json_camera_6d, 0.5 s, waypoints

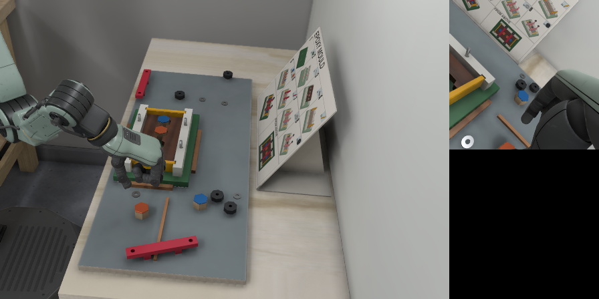R -185 70 1122, -7 76 64, 99 -5 16, 26, tips 19 25 149, 19 88 150, 8 52 89, -13 48 79. Base. Camera 892, 7 -77 -64
{"arm": {"position": [-0.185, 0.070, 1.122], "rotation": [-0.158, -0.645, 0.748, 0.985, -0.052, 0.164], "gripper": 0.026, "thumb": [0.019, 0.025, 0.149], "index": [0.019, 0.088, 0.150], "middle": [0.008, 0.052, 0.089], "ring": [-0.013, 0.048, 0.079]}, "base": [0.000, 0.000, 0.000]}

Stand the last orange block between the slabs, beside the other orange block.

{"arm": {"position": [-0.188, 0.094, 1.125], "rotation": [-0.168, -0.638, 0.752, 0.984, -0.059, 0.169], "gripper": 0.026, "thumb": [0.019, 0.025, 0.149], "index": [0.019, 0.088, 0.150], "middle": [0.008, 0.052, 0.089], "ring": [-0.013, 0.048, 0.079]}, "base": [0.000, 0.000, 0.000]}
